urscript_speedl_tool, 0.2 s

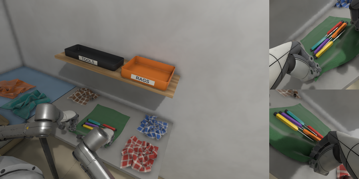R -70 738 507, 0 100 2, 31 -2 95, 2, tips 18 45 130, 24 62 133, 6 63 133, -11 64 131. L -260 714 578, 0 100 2, -48 2 -88, 0, tips 18 -45 135, 27 -49 134, 8 -54 136, -12 -51 131. Base. Camera 752, 7 57 82, 99 -13 0

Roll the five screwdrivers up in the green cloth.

speedl(in_tool([0.002, -0.011, 0.000, 0.00, 0.00, 0.00]), a=5) # right
rq_move(255) # right
set_thumb([0.001, 0.006, 0.000]) # right
set_index([0.000, 0.000, 0.000]) # right
set_middle([0.000, 0.000, 0.000]) # right
set_ring([0.000, -0.007, 0.000]) # right
speedl(in_tool([0.000, 0.000, 0.000, 0.00, 0.00, 0.00]), a=5) # left
rq_move(255) # left
set_thumb([0.000, 0.000, 0.000]) # left
set_index([0.000, 0.000, 0.000]) # left
set_middle([0.000, 0.000, 0.000]) # left
set_ring([0.000, 0.000, 0.000]) # left
set_base([0.000, 0.000, 0.00])
